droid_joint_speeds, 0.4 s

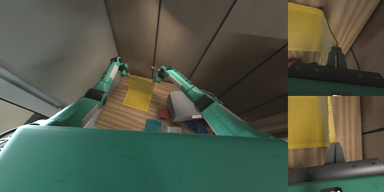R joints 48 13 -54 56 56 -60 -56, 745 -60 993, 24 38 -89, 97 -13 21, 2. L joints 48 6 -17 40 38 -75 82, 786 181 1000, 16 -37 -91, 97 -13 22, 4. Torso joints 926. Base. Head 3 58. Camera 127 4 1702, 53 3 -85, 5 -100 0

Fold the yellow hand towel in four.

[-0.21, 0.11, -0.06, 0.44, -0.25, 0.00, 0.44, 1.00, -0.38, 0.13, 0.00, 0.62, -0.01, -0.09, 0.03, 0.95, 0.000, 0.000, 0.000, 0.000, 0.00, 0.00]
